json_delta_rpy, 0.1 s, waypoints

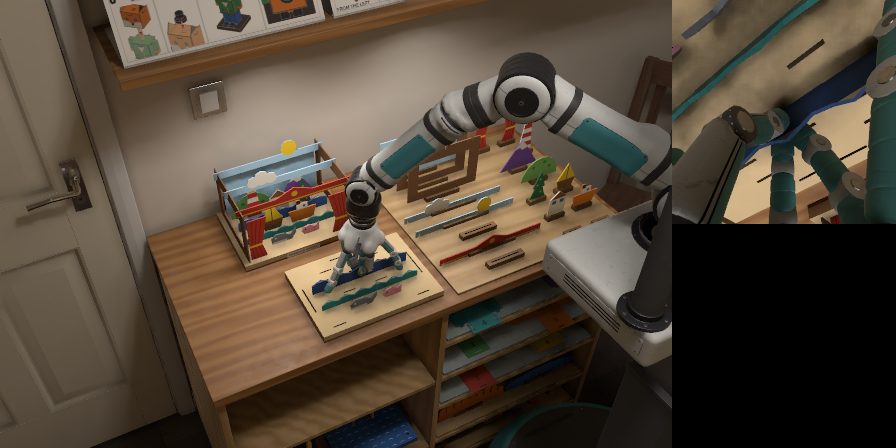R 489 452 49, 3 4 -100, 100 -2 3, 1, tips 0 -7 147, 95 -31 143, 6 7 148, -7 7 148, -89 -29 145. Base. Camera -556 977 1213, 69 -31 -66, -44 -90 -3

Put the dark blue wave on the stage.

{"arm": {"position": {"x": -0.1, "y": 0.0, "z": -0.7}, "thumb": {"thumb_x": 0.0, "thumb_y": -0.8, "thumb_z": -0.1}, "index": {"index_x": 1.1, "index_y": 0.0, "index_z": -0.6}, "middle": {"middle_x": 0.0, "middle_y": 1.0, "middle_z": 0.0}, "ring": {"ring_x": 0.1, "ring_y": 1.0, "ring_z": -0.1}, "little": {"little_x": -0.5, "little_y": 0.2, "little_z": -0.3}}, "base": {"forward": 0.4, "left": 0.2, "turn_left": 0.0}}
